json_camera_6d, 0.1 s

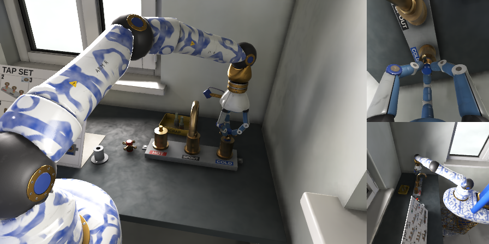R 153 29 821, -6 85 52, 80 -27 53, 16, tips 0 -18 145, 13 7 142, -14 6 142. Base. Camera 564, 6 -85 -52
{"arm": {"position": [0.153, 0.029, 0.821], "rotation": [-0.597, -0.443, 0.669, 0.800, -0.272, 0.535], "gripper": 0.016, "thumb": [0.000, -0.018, 0.145], "index": [0.013, 0.007, 0.142], "middle": [-0.014, 0.006, 0.142]}, "base": [0.000, 0.000, 0.000]}

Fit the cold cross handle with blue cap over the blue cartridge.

{"arm": {"position": [0.154, 0.031, 0.821], "rotation": [-0.597, -0.442, 0.670, 0.800, -0.265, 0.538], "gripper": 0.017, "thumb": [0.000, -0.019, 0.145], "index": [0.013, 0.006, 0.141], "middle": [-0.014, 0.006, 0.142]}, "base": [0.000, 0.000, 0.000]}
